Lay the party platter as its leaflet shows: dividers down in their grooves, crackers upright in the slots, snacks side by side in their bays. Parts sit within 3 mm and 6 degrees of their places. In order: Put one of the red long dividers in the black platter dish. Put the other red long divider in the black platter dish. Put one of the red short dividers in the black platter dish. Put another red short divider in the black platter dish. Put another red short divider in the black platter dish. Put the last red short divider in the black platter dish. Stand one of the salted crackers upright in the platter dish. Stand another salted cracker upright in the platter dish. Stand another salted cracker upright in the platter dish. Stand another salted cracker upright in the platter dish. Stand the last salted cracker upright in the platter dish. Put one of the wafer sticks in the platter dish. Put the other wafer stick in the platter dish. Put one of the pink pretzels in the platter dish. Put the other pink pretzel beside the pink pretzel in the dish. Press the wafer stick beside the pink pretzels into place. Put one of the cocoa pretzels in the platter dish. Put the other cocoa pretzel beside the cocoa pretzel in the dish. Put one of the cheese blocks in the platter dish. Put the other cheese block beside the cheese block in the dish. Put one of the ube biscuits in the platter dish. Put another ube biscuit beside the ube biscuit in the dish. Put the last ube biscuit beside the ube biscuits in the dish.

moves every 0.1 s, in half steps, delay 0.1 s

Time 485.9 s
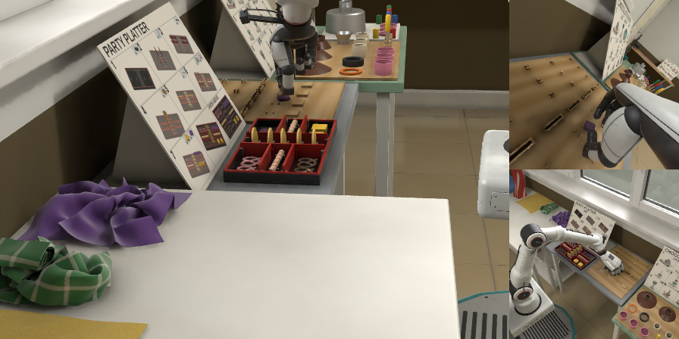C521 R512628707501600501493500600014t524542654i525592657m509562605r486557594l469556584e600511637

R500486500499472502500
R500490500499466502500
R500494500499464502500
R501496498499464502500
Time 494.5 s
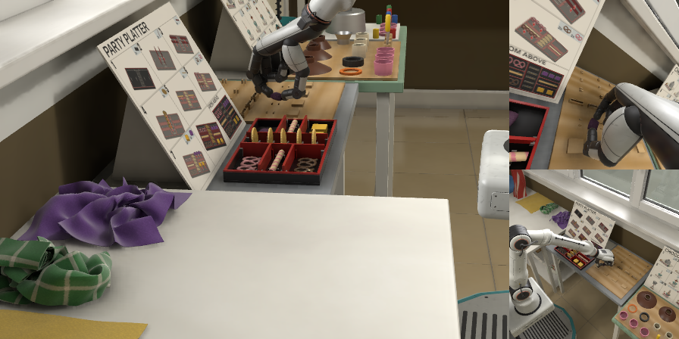C521 R508626688499600504418496558009t524544655i525589656m509562598r486558588l470557579e615505631

R497498479501528498500
R497498475503534499500
R497496472503536502500
R497498472502536501500
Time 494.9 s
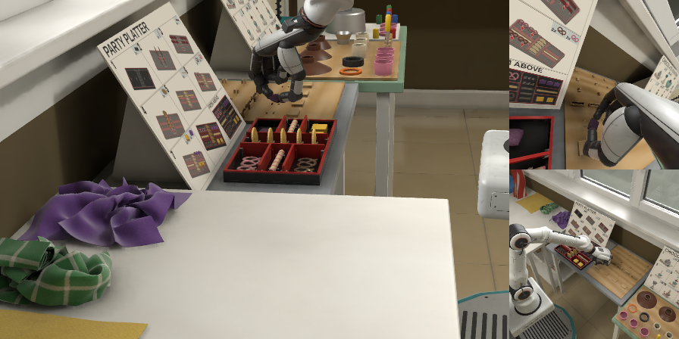C521 R507625683499600506432495574009t525544655i525589656m509562598r486558588l470557579e615505628

R495498471503536499500
R498498470503536499500
R498498470502536501500
R498500470500536500500
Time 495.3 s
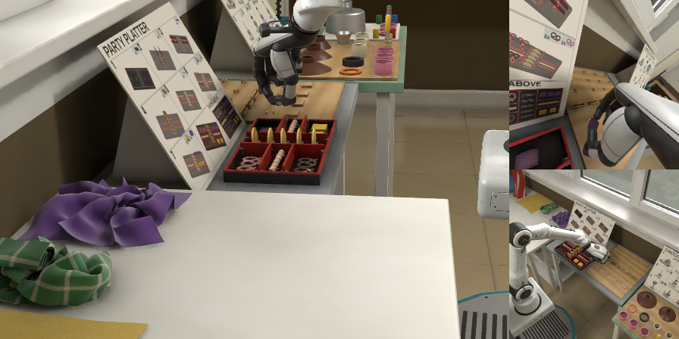C521 R506624677499600508455492589009t525544655i525589656m509562598r486558588l470557579e611506626

R495498471501536498500
R497498472501538498500
R498500470500538500500
R498500470500536500500
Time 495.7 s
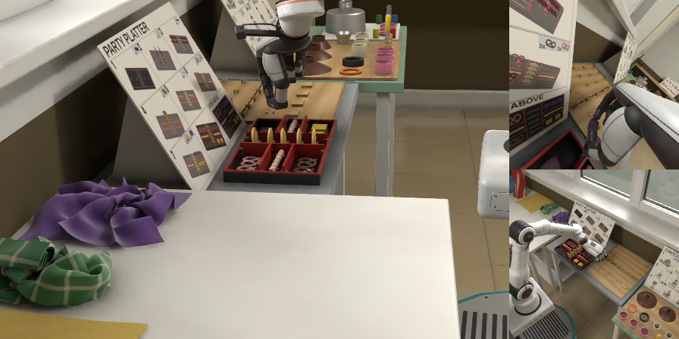C521 R505624671500599510482490598009t525544655i525589656m509562598r486558588l470557579e603508624

R496500469501536498500
R497500467499536497500
R497502465498534499500
R496504462500532500500
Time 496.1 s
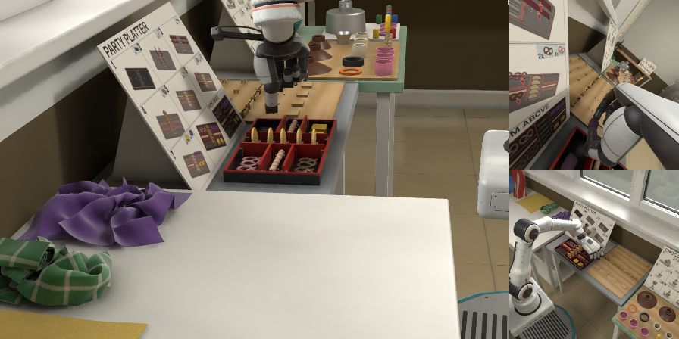C521 R504624664503599511509489599009t525544655i525589656m509562598r486558588l470557579e594512621

R497506465500528500500
R497508467498522499500
R500506481
R502502494498502499500
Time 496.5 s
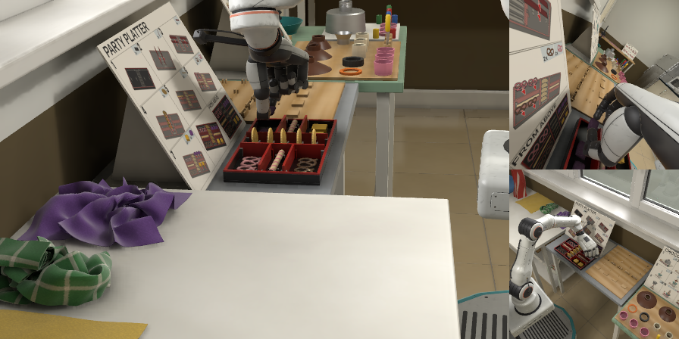C521 R503625657504599511530488595009t525544655i525589656m509562598r486558588l470557579e587516619

hold
hold
hold
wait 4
R503508502
